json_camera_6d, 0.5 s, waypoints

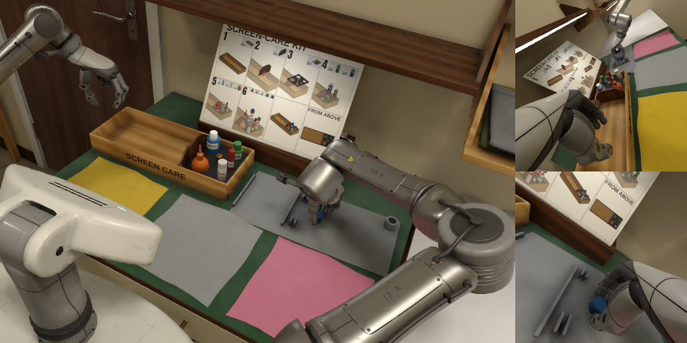R 156 111 1077, -8 75 66, 54 -52 66, 31, tips 15 27 134, 26 74 135, 7 75 135, -11 44 71. L -400 -182 1095, -8 76 65, -99 2 -15, 35, tips 14 -25 134, 25 -76 135, 7 -76 135, -11 -43 71. Base. Camera 800, 9 -75 -65
{"right": {"position": [0.156, 0.111, 1.077], "rotation": [-0.836, -0.410, 0.365, 0.543, -0.518, 0.661], "gripper": 0.031, "thumb": [0.015, 0.027, 0.134], "index": [0.026, 0.074, 0.135], "middle": [0.007, 0.075, 0.135], "ring": [-0.011, 0.044, 0.071]}, "left": {"position": [-0.400, -0.182, 1.095], "rotation": [0.125, 0.651, -0.748, -0.989, 0.018, -0.149], "gripper": 0.035, "thumb": [0.014, -0.025, 0.134], "index": [0.025, -0.076, 0.135], "middle": [0.007, -0.076, 0.135], "ring": [-0.011, -0.043, 0.071]}, "base": [0.000, 0.000, 0.000]}

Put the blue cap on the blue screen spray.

{"right": {"position": [0.156, 0.111, 1.077], "rotation": [-0.836, -0.410, 0.365, 0.543, -0.518, 0.661], "gripper": 0.018, "thumb": [0.016, 0.032, 0.134], "index": [0.026, 0.067, 0.135], "middle": [0.007, 0.067, 0.135], "ring": [-0.011, 0.043, 0.071]}, "left": {"position": [-0.400, -0.182, 1.095], "rotation": [0.125, 0.651, -0.748, -0.989, 0.017, -0.150], "gripper": 0.035, "thumb": [0.014, -0.025, 0.134], "index": [0.026, -0.076, 0.136], "middle": [0.007, -0.076, 0.135], "ring": [-0.011, -0.043, 0.071]}, "base": [0.000, 0.000, 0.000]}
